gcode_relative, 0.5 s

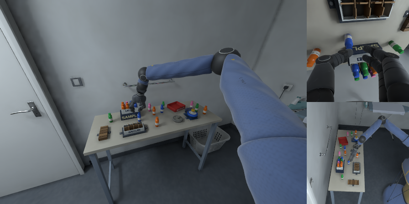R 928 -150 140, 36 16 -92, 9 97 20, 27, tips 0 -25 177, 15 24 178, -15 24 178. Base. Head -19 26. Camera 144 -35 598, 85 -29 -44, -33 -94 0

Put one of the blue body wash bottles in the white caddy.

G91 G1 X16.5 Y-19.1 Z-12.1 A-1.8 B-3.6 C8.7 S26.6
